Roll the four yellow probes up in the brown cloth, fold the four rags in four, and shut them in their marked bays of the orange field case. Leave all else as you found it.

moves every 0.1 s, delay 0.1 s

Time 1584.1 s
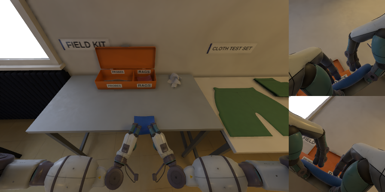C545 R509652326469547583484412544028t522534653i530582654m506583654e638608262 L489653326529547583484588456026t521465653i530419654m506419655e361609264 E500545

Rt501510497i500494498m500496499
Rt501518495i500488497m500493498
Rt502519494i500488496m500493498 Lt500499500
Rt501513496i500491497m500495498 L500499500t501493498i500503499m500502499
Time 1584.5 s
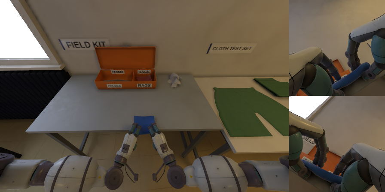C545 R509652326469547583484412544011t522545650i530574653m506578653e638608262 L489653326529547583484588456025t521464653i530419654m506419655e361609264 E500545

Rm500496499 Lt500498500i500501500m500502500
Rt500506499i499495499m500497500 Lt500499500m500501500
Rt500503499i499496499m500498500 Lt500492498i500504499m500502499
Rt500501501i500497500m500499500 Lt500501500i500500501m500501500
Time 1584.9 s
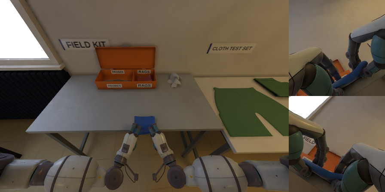C545 R509652326469547583484412544001t523551649i530572652m506574653e638608262 L489653326529547583484588456020t522461653i530421654m506421654e361609264 E500545

Rt500503500i500495499m500498500 Lt500500501i500503501m500503501
R500499500 Lt500499500i500501500m501500500
Rt500503499m500497500 Lt501489497i500507497m500504498
Rt499500500i500497500m500498500 Lt500499500i500502500m500501500
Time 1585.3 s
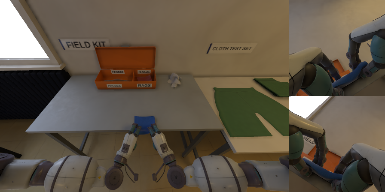C545 R509652326469547583484412544002t523551650i530572653m506574653e638608262 L489653326529547583484588456015t522459653i530424655m506423655e361609264 E500545

Rt500501500 Lt500496499i500504499m500503500
Rt501508498i500493498m500496499 Lt499506502i500496501m500499501
Ri500492497 Lt500502502i500500501m500502501
Rt500507498i500493498 Lt500498500i500501500m500501500
Rt500504499i500495499 Lt501485495i500510497m500505498
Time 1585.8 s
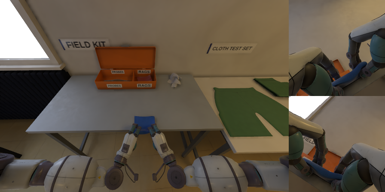C545 R509651326469547583484412544001t523550651i530571654m506573654e638608262 L489653326529547583484588456011t521457653i530425655m506425655e361609264 E500545

Rt500502500i500496499m500498499 Lt500501500i500501500m500501500
Rt500504499i500495498m500497499 Lt500503501
Rt500511496i500491497m501495498 L500499500t500502501
Rt501514495i499489496m501494498 Lt501490497i500506498m500503498
